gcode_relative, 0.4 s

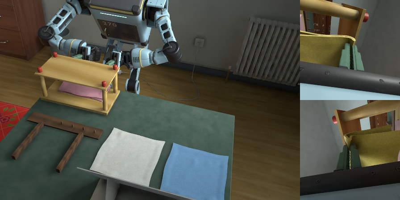R 571 -86 133, 92 -18 34, 34 0 -94, 4. L 573 108 137, 94 -5 34, -34 0 94, 4. Base. Camera 1749 579 981, -75 -15 -65, -25 97 7

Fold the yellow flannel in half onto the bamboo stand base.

T1 G91 G1 X9.1 Y0.5 Z-0.2 A0.0 B0.0 C0.0 S0.0
T2 G91 G1 X9.9 Y0.3 Z-0.4 A0.0 B0.0 C0.0 S0.0
